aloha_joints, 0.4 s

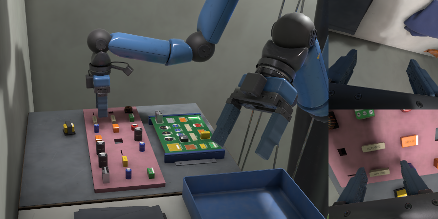R joints 20 15 87 0 -102 1, 499 -369 65, -1 1 -100, 36 93 0, 63. L joints 17 20 118 0 -94 -17, 607 379 315, 65 20 -73, -7 98 20, 94. Torso joints 735. Base. Camera 1129 908 700, -52 -75 -41, -83 55 3
[0.303, 0.343, 2.054, 0.004, -1.648, -0.304, 1.00, 0.353, 0.259, 1.522, 0.005, -1.789, 0.021, 0.67, 0.735, 0.000, 0.000, 0.000]

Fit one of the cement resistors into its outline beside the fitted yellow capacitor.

[0.303, 0.343, 2.054, 0.004, -1.648, -0.304, 1.00, 0.376, 0.314, 1.381, 0.000, -1.696, -0.004, 0.67, 0.735, 0.000, 0.000, 0.000]
